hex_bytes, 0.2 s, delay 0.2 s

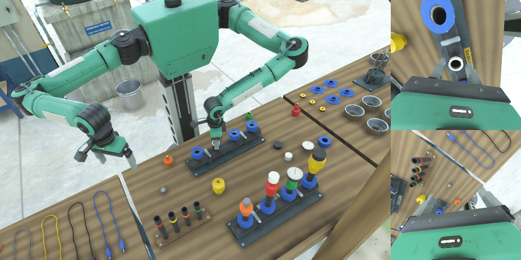R -333 663 507, 0 100 0, -96 0 29, 110. L 1 880 755, -1 100 0, -3 0 100, 51. Base. Camera 983, -8 72 69, 99 11 0

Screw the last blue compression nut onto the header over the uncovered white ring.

80080080080080080000E7E280273E8057F57F0884800800800
